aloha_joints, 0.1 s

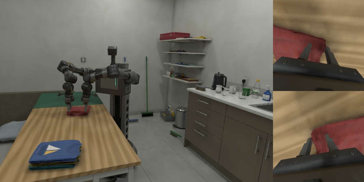R joints 110 14 -121 88 -68 22 41, 560 -163 58, -6 -4 -100, -85 -52 7, 47. L joints 108 -3 -111 91 -62 18 128, 487 -39 58, -2 -9 -100, 85 52 -7, 47. Torso joints 624. Base. Camera 1808 966 592, -91 -36 -21, -37 93 4
[1.878, -0.058, -1.931, 1.593, -1.085, 0.309, 2.228, 0.42, 1.914, 0.244, -2.106, 1.533, -1.192, 0.392, 0.711, 0.42, 0.624, 0.000, 0.000, 0.000]

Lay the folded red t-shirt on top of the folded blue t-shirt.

[1.874, -0.060, -1.932, 1.592, -1.083, 0.305, 2.228, 0.42, 1.910, 0.244, -2.107, 1.532, -1.190, 0.389, 0.711, 0.42, 0.624, 0.000, 0.000, 0.000]
